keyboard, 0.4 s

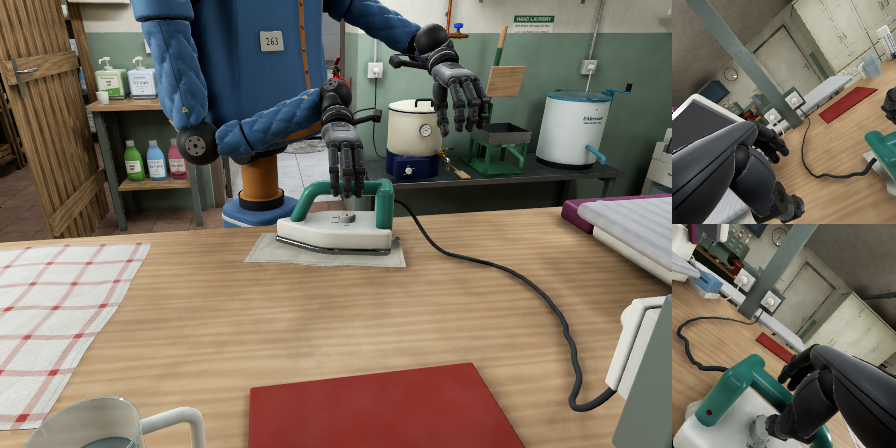R 29 283 771, 3 94 -34, 7 -34 -94, 44, tips 17 16 124, 26 77 125, 6 77 124, -15 77 121. L 229 181 844, 8 94 -33, -24 34 91, 57, tips 17 -10 123, 27 -83 125, 6 -84 124, -16 -84 121. Camera 399, 0 42 91, 100 0 0

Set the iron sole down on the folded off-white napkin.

R> f2 s2 x2 thumb 0 2 0 index 0 -3 0 middle 0 -2 0 ring 0 -2 0
